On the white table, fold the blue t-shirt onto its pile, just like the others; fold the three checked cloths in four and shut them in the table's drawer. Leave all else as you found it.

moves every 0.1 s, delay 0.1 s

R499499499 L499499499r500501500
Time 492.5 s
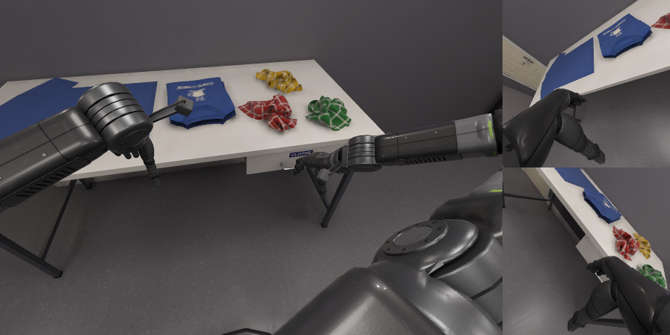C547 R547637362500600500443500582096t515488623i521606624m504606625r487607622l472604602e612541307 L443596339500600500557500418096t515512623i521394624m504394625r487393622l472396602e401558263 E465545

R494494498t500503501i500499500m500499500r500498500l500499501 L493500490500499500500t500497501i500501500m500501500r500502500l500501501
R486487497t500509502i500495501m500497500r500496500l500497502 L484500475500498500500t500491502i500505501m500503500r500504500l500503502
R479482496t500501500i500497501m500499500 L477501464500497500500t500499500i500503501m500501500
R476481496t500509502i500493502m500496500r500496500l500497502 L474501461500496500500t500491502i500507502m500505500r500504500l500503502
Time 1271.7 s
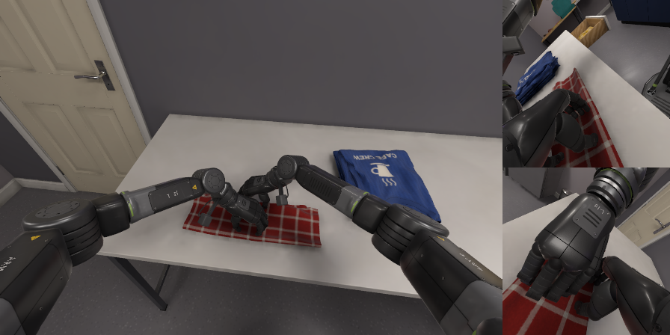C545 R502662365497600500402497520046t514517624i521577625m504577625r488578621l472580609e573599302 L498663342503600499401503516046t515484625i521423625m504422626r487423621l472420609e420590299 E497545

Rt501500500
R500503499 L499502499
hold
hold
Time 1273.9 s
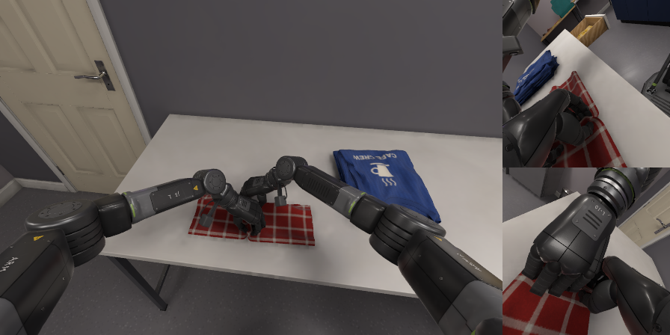C545 R502663365498600500402498519007t516539621i521560624m504562624r488560622l473562609e572599302 L498663342502600500401502516008t516461622i521439624m504437624r487439621l472437609e421591300 E497545

R502501498500500499500 Lt501493498m500503500
Ri499495499m500497500r500499500 Lt501492497i500506498m500503499r500502500l500502500
Rt500506498i499494499l500499500 Lm500503499r500502500l500502500
R501500499r500498500 Lt501492497
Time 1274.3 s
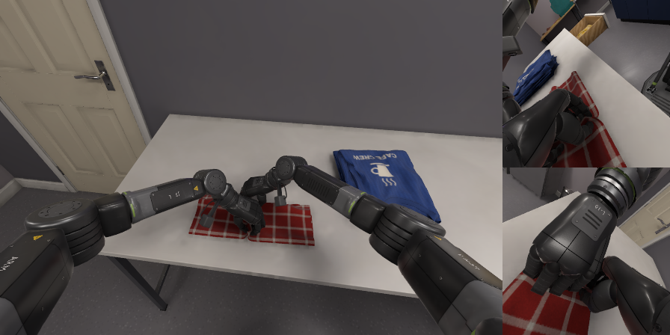C545 R502663365499600500402499519005t517540621i521560624m504561624r487559622l472560609e572599302 L498663342501600500401501516005t516460622i521441624m504440624r487442621l472440609e421591300 E497545

Rt500507498i500494498m500497499l500498500
R501501499500501499500t500508498i500494498m500496499r500498500 L500499499
L500499499500500501500i500505499
R502501499500500499500i500493498r500498500
Rt500509497m500496499l500499500 Lt501492497r500501500
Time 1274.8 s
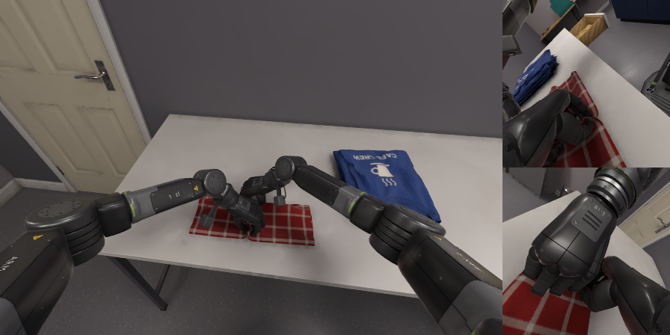C545 R502663365499600501402499520004t517540622i521559624m504560624r487557622l472558609e572599302 L498663342501600500401501516004t516460622i521442624m504440624r487442621l472441609e421590300 E497545

Lt501491497m500503500l500501500
Ri500492498r500498499l500499500
Li499505499r500501500
Rt500510497m500496499l500499500 Lr500502500l500501500
Lt501490497i499506498m501503499
Ri499492497r500498500 Lm501504499
Rt500511496m500495498l500499500
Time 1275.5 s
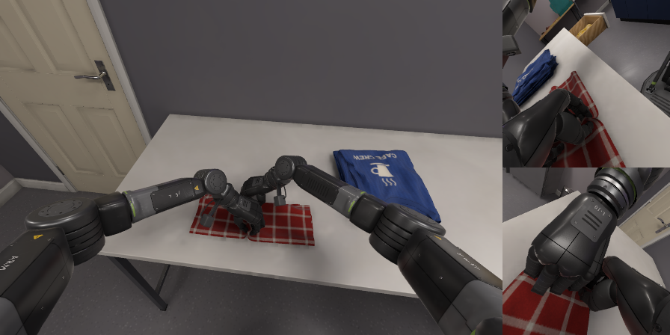C545 R502663365499600501402499520004t517540623i521558625m504559625r487556622l472557609e572599303 L498663342500600500401500517003t515460622i521443624m504441624r487444622l472442609e421590300 E497545

Ll501501500
Ri500491497 Li500506498
Lr500502500
Lt502489496
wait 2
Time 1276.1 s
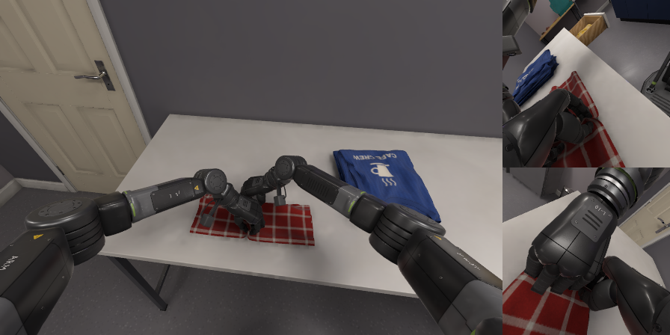C545 R502663365500600501402499520003t517540623i521558625m503559625r487555622l472556609e572599303 L498663343500600501401500517002t515460623i521444624m505442623r487445622l473443609e421590300 E497545

R501498499 L499498499
R501495499 L499495499
R502493499 L500492499m500503500
R501491499 L500491498l500501500
R500490499 L500490498
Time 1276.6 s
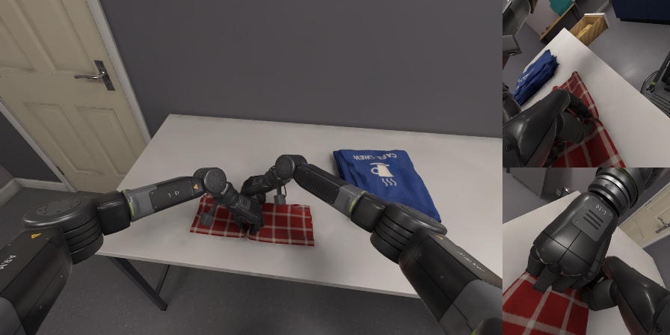C545 R502662364500600500402500520003t517540623i521558625m503559625r487554622l472556609e573598302 L498662342500600500401500517001t515460622i521444624m505442624r487445622l473443609e421589300 E497545

R500489499 L500490499t501489496
R500488499 L501488499
R500487499 L500487500
R500486499 L500486499
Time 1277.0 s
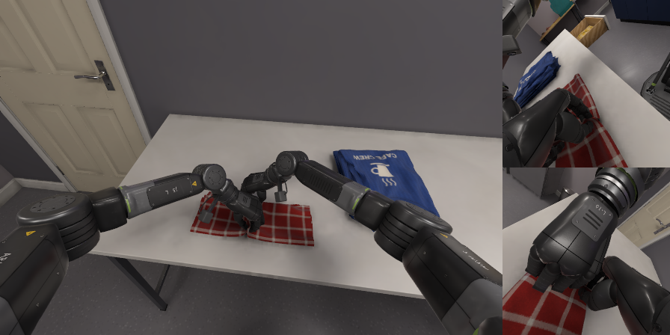C545 R502658364500600500402500520003t517540623i521558625m503559625r487554622l472556609e574597303 L498658342500600500401500517001t515459623i521444624m504442625r487445622l473444609e419587301 E497545

R500486499r500499500 L500486499
R500485499 L500485499m500504499
R499485499 L500485499
R500485499 L500485499r500502499
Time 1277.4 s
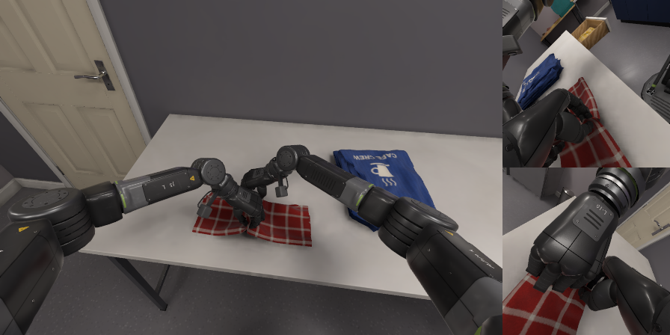C545 R502652364500600500402500520003t517540623i521558625m503559625r487554622l472556609e576595303 L498652342500600500401500516001t515459623i521444624m504442625r487445622l473444609e418585301 E497545

R500486499 L500486499i500506499
R500490499 L500490499t501488496l500501500
Li500507498
Lm500504498
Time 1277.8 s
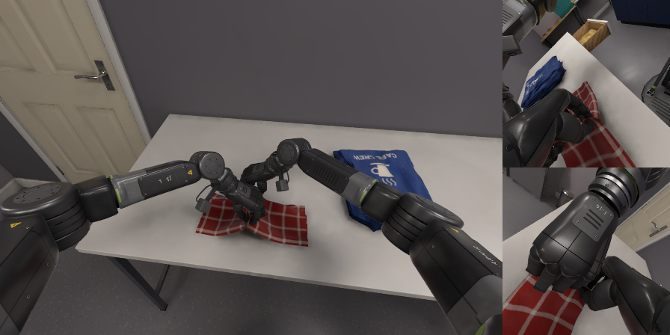C545 R502647364500600500402500520003t517540623i521558625m503559625r487554622l472556609e577593304 L498647342500600500401500517001t515460623i521444625m504443625r487446622l473444609e417582302 E497545

Lt501487495i499508497m500505498r501502500l500501500
hold
R500494499 L500494499
R500486499 L500486499
R500479499 L500479499
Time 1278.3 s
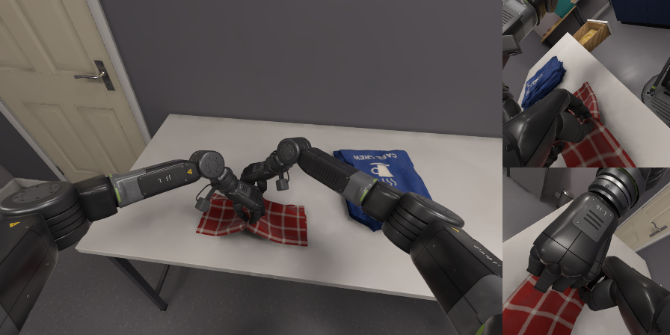C545 R502646364500600500402500520003t517540623i521558625m503559625r487554622l472556609e577593304 L498646342500600500401500517001t515459623i520444625m504443625r488447622l473446609e417582302 E497545

R500477499 L500477499
R500477499e503489505 L500477499t502487495
R500478499e503487506 L500478498
R500477499 L500477499
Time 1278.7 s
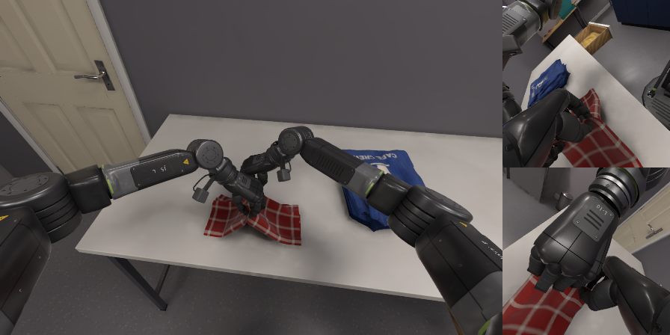C545 R502637364500600500402500520003t518540623i521558625m503559625r487554622l472556609e579590306 L498637342500600501401500516001t515459623i520444625m504443625r488447622l473446609e415578303 E497545

R500478499 L500477499
R500477499 L500477499
R499477499 L499478498
R499477499 L499477499
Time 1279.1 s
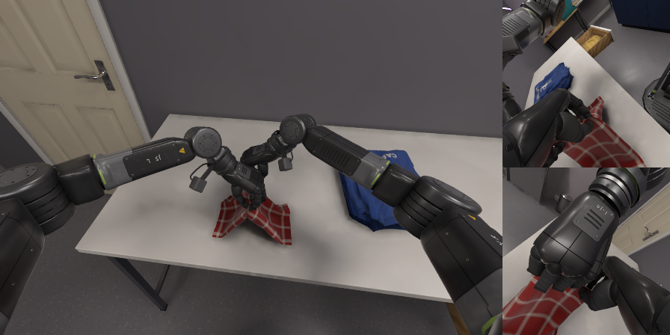C545 R502629364500600500402500520003t518540623i521558625m503559625r487554622l472556609e580585307 L498629342500600500401500516001t515460623i520444625m504443625r488447622l473446609e413573303 E497545

R500478499 L500477499
R500478499 L500478499
R500478499 L500479498
R500479498 L500480498
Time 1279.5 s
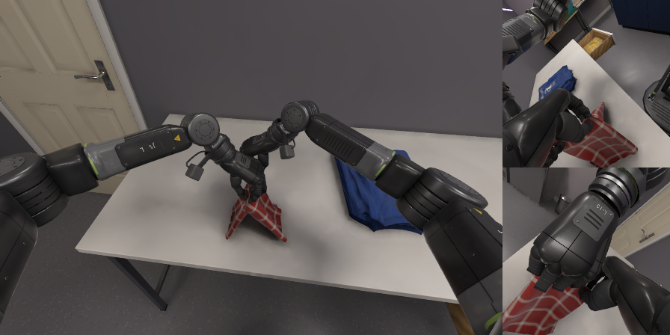C545 R502620364500600500402500520003t518540623i521558625m503559625r487554622l472556609e581582308 L498620342500600500401500516001t515460623i520444625m504443625r488447622l473446609e412569304 E497545

R500479498 L500480498
R500481498 L500481497
R500481498 L500481498
R500481498 L500481498
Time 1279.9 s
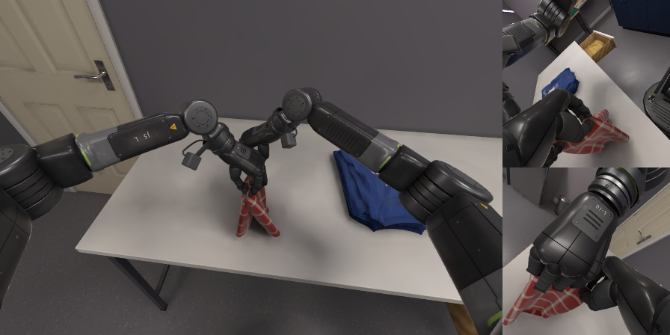C545 R502612364500600500402500520003t518540623i521558625m503559625r487554622l472556609e581578309 L498612342500600500401500516001t515460623i520444625m504443625r488447622l473446609e412565304 E497545

R500482498 L499481497
R500481498 L499480497
R499480498 L500481498
R499484498 L500485498
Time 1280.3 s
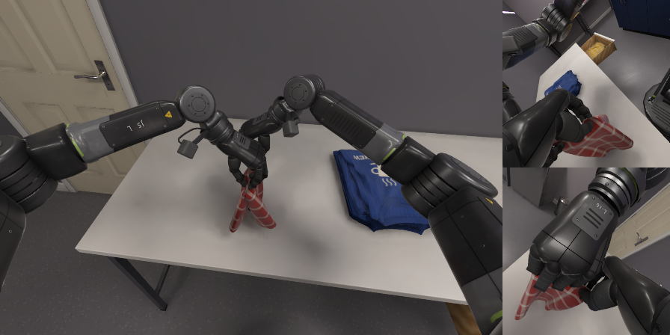C545 R502605364500600500402500520003t518540623i521558625m503559625r487554622l472556609e582575310 L498605341500600500401500517001t515460623i520444625m504443625r488447622l473446609e411561305 E497545

hold
hold
hold
L500499499
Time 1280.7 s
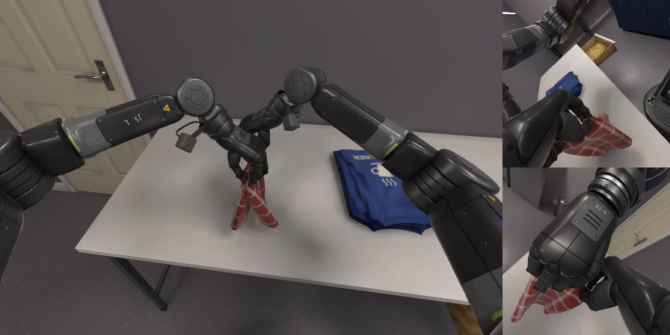C545 R502602363500600500402500520003t518540623i521558625m503559625r487554622l472556609e581573311 L498602341500600500401500516001t515460623i520444625m504443625r488447622l473446609e411559305 E497545

hold
hold
hold
hold
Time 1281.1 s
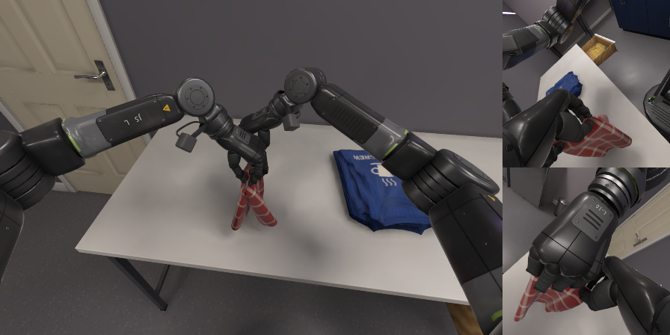C545 R502602363500600500402500520003t518540623i521558625m503559625r487554622l472556609e581573311 L498602341500600500401500516001t515460623i520444625m504443625r488447622l473446609e411559305 E497545

hold
hold
hold
hold
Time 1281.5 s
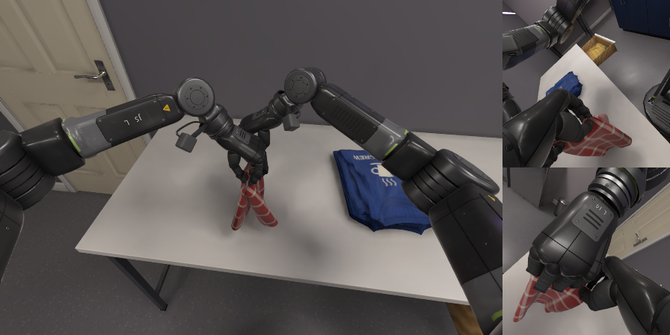C545 R502602363500600500402500520003t518540623i521558625m503559625r487554622l472556609e581573311 L498602341500600500401500516001t515460623i520444625m504443625r488447622l473446609e411559305 E497545

hold
hold
hold
hold
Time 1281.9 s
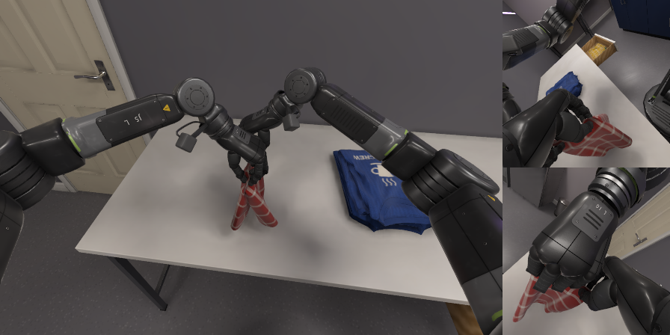C545 R502602363500600500402500520003t518540623i521558625m503559625r487554622l472556609e581573311 L498602341500600500401500517001t515460623i520444625m504443625r488447622l473446609e411559305 E497545

hold
R500494499 L500492499
R500489499 L500486499
R500485499 L500482499
R500486498 L500482498
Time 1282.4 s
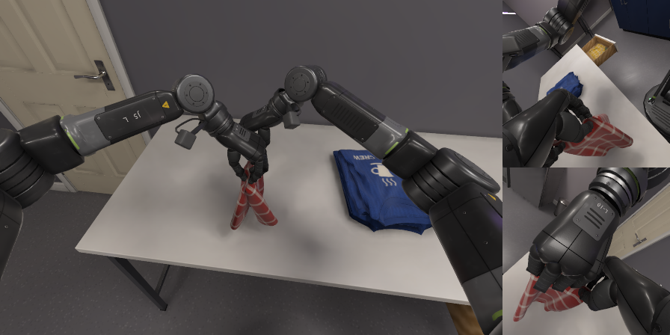C545 R502601363500600500402500520003t518540623i521558625m503559625r487554622l472556609e581573311 L498600341500600500401500516001t515460623i520444625m504443625r488447622l473446609e411558305 E497545

R500487498e499490503 L500482498
R500488499 L500483498
R500491499 L499489499
hold
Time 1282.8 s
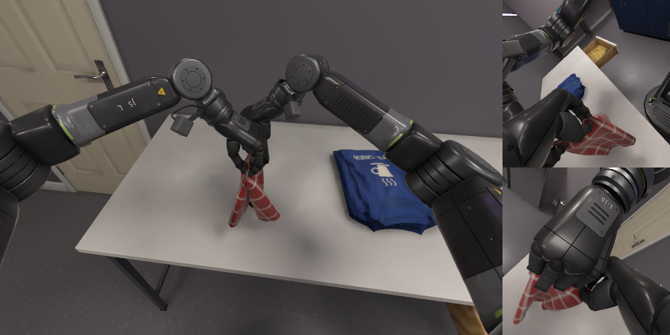C545 R502596363500600500402500520003t518540623i521558625m503559625r487554622l472556609e581569312 L498593341500600500401500516001t515460623i520444625m504443625r488447622l473446609e412555305 E497545

L500499499
hold
hold
hold
